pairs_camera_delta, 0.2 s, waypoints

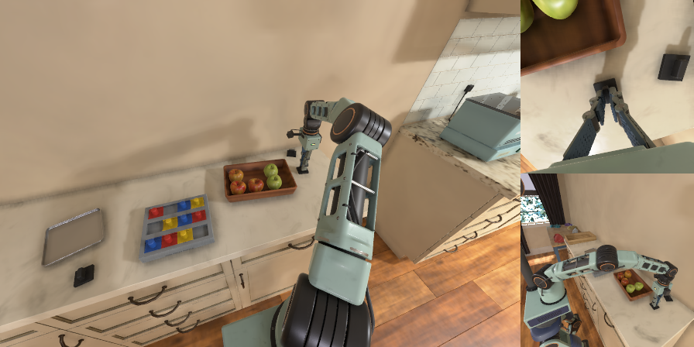R 207 -39 926, 0 73 68, -17 -67 72, 11. Base. Camera 636, 0 -73 -68

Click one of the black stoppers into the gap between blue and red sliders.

position x=-1 y=-1 z=-1 grip=-11
